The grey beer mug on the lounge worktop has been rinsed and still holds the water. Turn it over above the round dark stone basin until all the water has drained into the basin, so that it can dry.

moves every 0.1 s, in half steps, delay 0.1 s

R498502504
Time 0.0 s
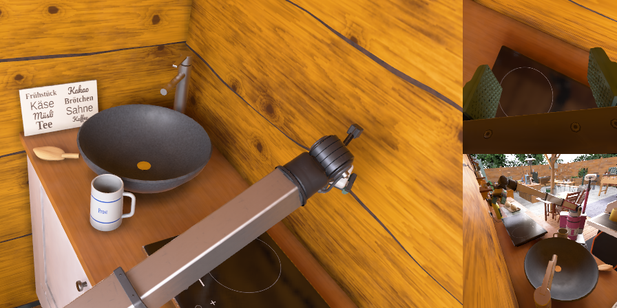C536 R588686496524573564591507459094e554660456

R493504504498498497500
R487508505495494491500
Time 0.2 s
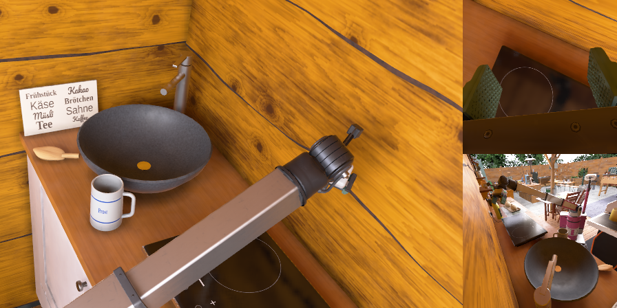C536 R588686496524573564591506459094e554660456

R470518508490484483500
R451526512482474473500
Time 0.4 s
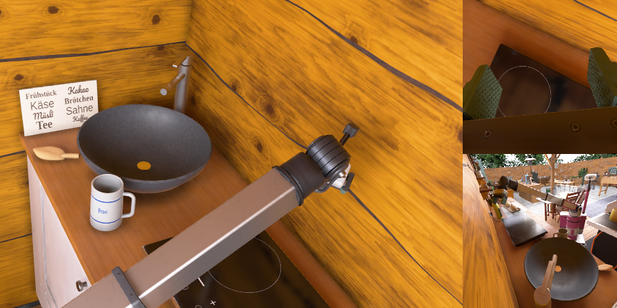C536 R586687497525574563593499464094e551661457

R427534514476466463500
R409538515471458457500
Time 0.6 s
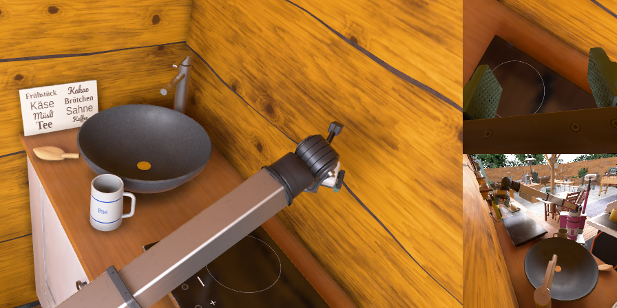C536 R579690498527575560596485476094e543664459

R399540512468452452500
R392538513465450451500
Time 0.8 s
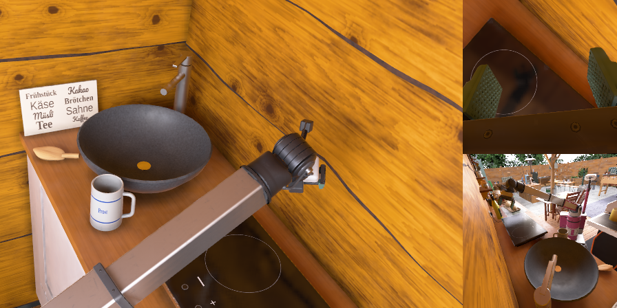C536 R568694499530577556594467495094e532667461

R390536510463450452500
R389532508463450455500
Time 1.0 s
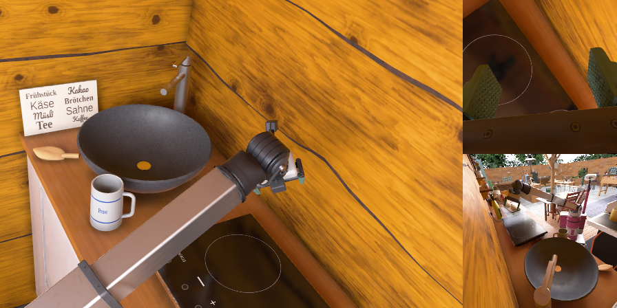C536 R557698499535578552586451516094e520670463

R391530507463448455500
R393528506461448456500
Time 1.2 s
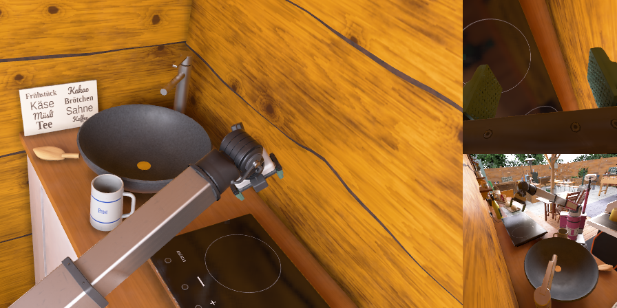C536 R546700500538579548572442538094e507673464

R397528506461448456500
R399526505460448458500
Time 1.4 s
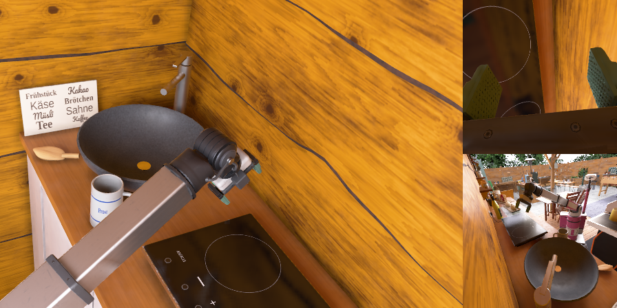C536 R535703500543579544553438559094e495676466

R404524504458448459500
R408522504457448458500
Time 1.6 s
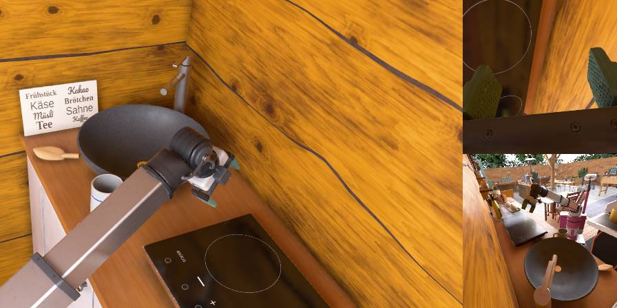C536 R525705500546578541531442575094e484678467

R412520504457448458500
R415520505457450460500
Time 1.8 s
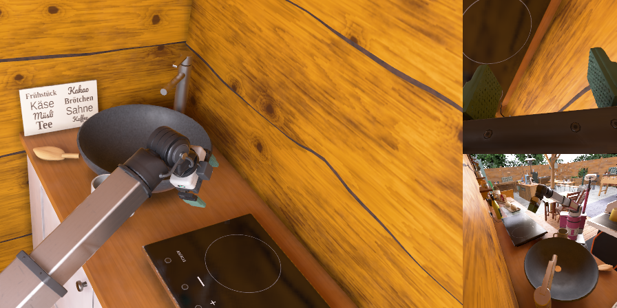C536 R516707500551577539507452587094e474681467

R420520504455450461500
R424518504455450461500
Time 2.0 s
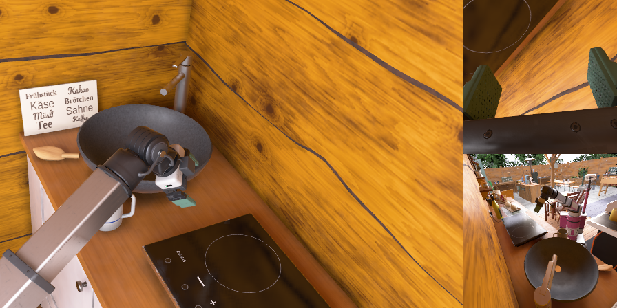C536 R508709500555575536485467593094e464684468

R426518503455450461500
R427518505452450461500
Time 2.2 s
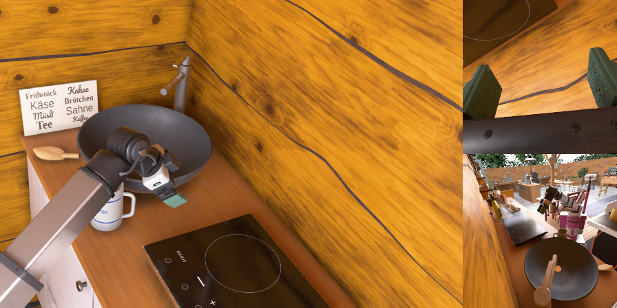C536 R500710500559573534464486592094e455686468

R430518506450450462500
R432518506450452462500
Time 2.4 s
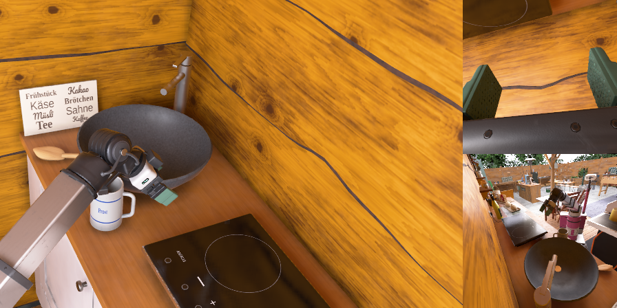C536 R493712500564570533448508585094e447689469

R434518505451452463500
R435520507450454464500
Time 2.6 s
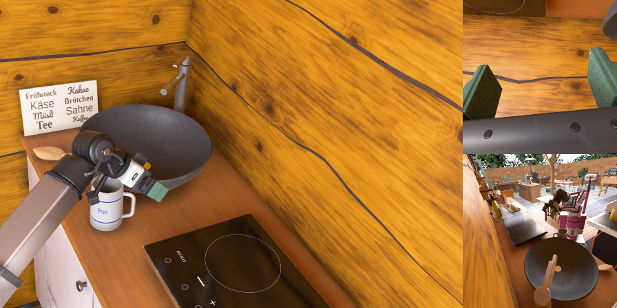C536 R486713501567567532437530571094e439692469

R435520507449454463500
R434520510448454461500
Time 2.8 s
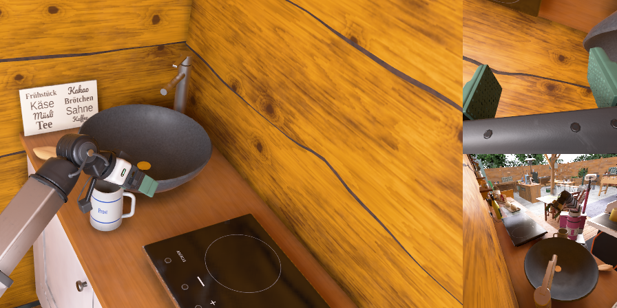C536 R479715501571563531432550553094e432696469

R433520508448456461500
R436522509447456464500
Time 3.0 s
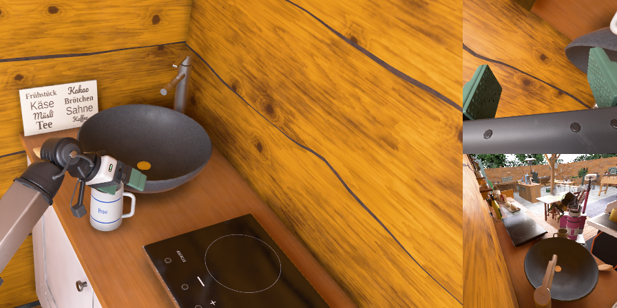C536 R472717502575559531433568531094e424700469

R437524511447458464500
R436528513444458463500
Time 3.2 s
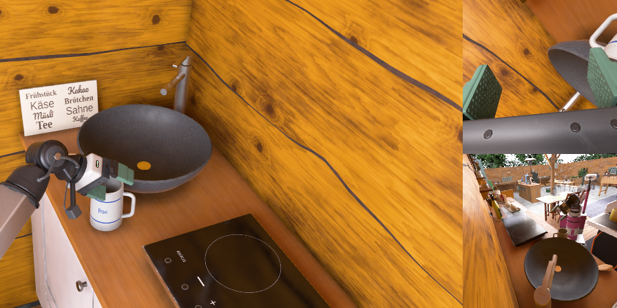C536 R466719503577555532440580506094e417703469

R437530515443460461500
R440530516445460460500
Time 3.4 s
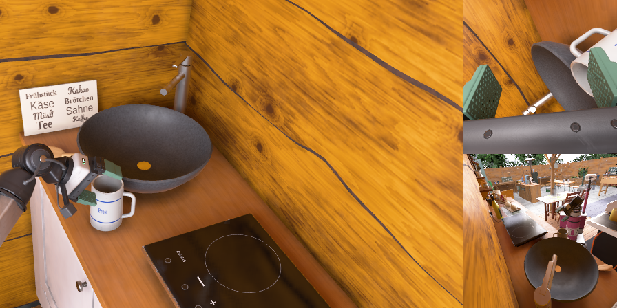C536 R460721504580550533453586481094e410708469

R443534517445462460500
R446536519443464461500
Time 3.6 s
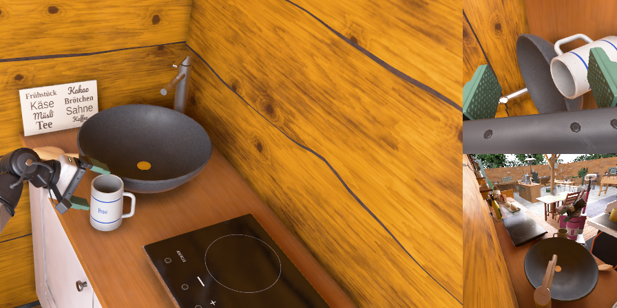C536 R454725505582545535470586459094e404713469

R451540523443464461500
R455544526442464459500
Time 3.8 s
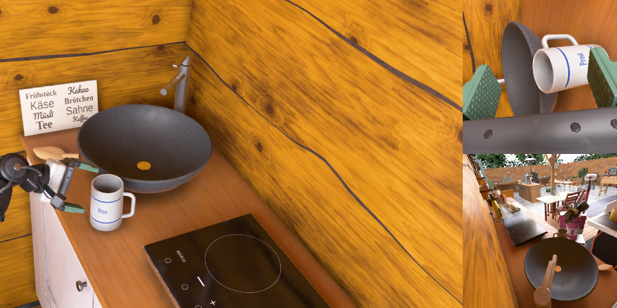C536 R448728507583541537488578439094e399718470

R463548528442466459500
R470552533441468458500
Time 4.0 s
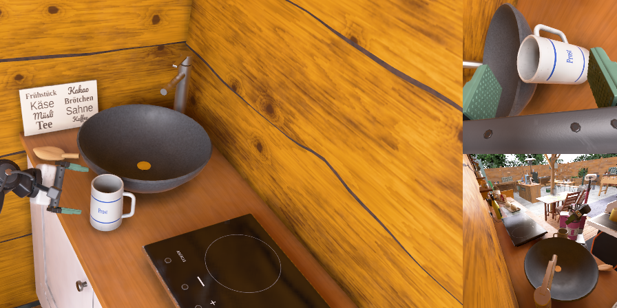C536 R444733510585536539508564424094e395724470

R481556536443470457500
R490562538443470457500
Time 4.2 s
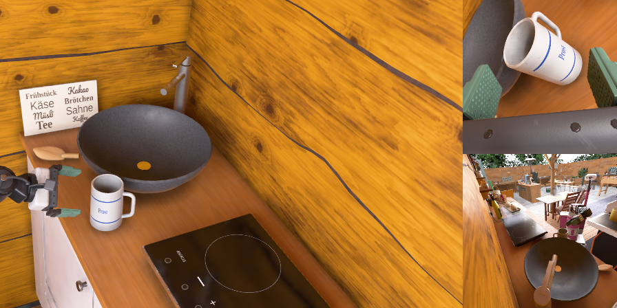C536 R443738513585531541526544414094e393731472

R500560539448474461500
R509554536455478466500
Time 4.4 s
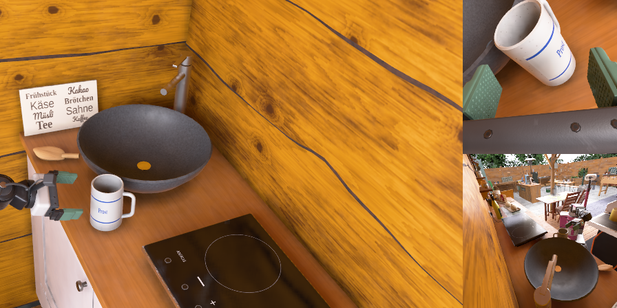C536 R442744517586527544539522411094e393738474

R512542530466484473500
R509532520478490482500
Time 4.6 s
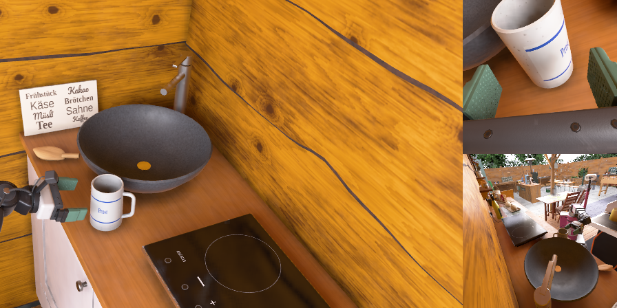C536 R444749520585524546546506412094e395743476

R502518512491496492500
R500510507496498498500
